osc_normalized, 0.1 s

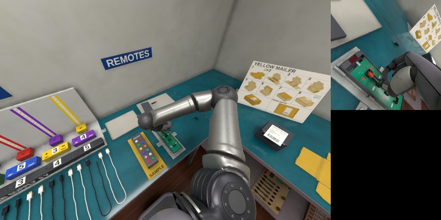R 390 -244 61, 0 0 -100, 0 -100 0, 0, tips 14 35 90, 16 42 91, 6 38 52, -8 36 46. Base. Head -36 47. Camera 115 -49 590, 55 -40 -73, -59 -81 0

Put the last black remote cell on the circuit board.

[0.024, -0.008, 0.026, 0.000, 0.000, 0.000, 0.99, -0.003, -0.028, 0.017, -0.006, 0.027, 0.017, 0.000, -0.006, 0.006, 0.000, 0.000, 0.000, 0.000, 0.000, 0.000, 0.000, 0.000]
